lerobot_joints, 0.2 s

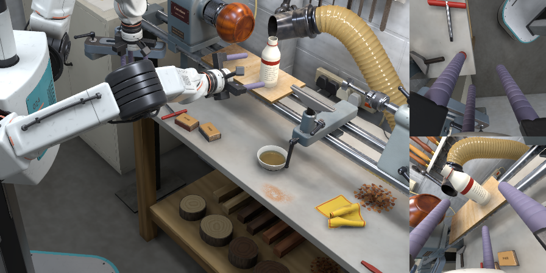R joints 119 -5 57 95 -2 45 -65, 646 315 269, 69 68 -25, 71 -71 0, 104. L joints 167 7 -53 140 22 -32 85, 267 498 146, 0 0 -100, -61 -79 0, 70. Torso joints 714. Camera 589 -1124 1182, -3 78 -63, 100 7 3
{"right_j1.pos": 118.6, "right_j2.pos": -5.2, "right_j3.pos": 57.2, "right_j4.pos": 94.7, "right_j5.pos": -1.6, "right_j6.pos": 44.9, "right_j7.pos": -65.2, "right_grip.pos": 90, "left_j1.pos": 167.1, "left_j2.pos": 6.9, "left_j3.pos": -53.2, "left_j4.pos": 140.1, "left_j5.pos": 21.9, "left_j6.pos": -31.8, "left_j7.pos": 84.7, "left_grip.pos": 61, "t1.pos": 713.6}

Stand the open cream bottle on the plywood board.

{"right_j1.pos": 120.0, "right_j2.pos": -3.6, "right_j3.pos": 57.0, "right_j4.pos": 98.6, "right_j5.pos": -2.4, "right_j6.pos": 46.8, "right_j7.pos": -64.9, "right_grip.pos": 90, "left_j1.pos": 167.1, "left_j2.pos": 6.9, "left_j3.pos": -53.2, "left_j4.pos": 140.0, "left_j5.pos": 21.9, "left_j6.pos": -31.7, "left_j7.pos": 84.8, "left_grip.pos": 61, "t1.pos": 713.5}
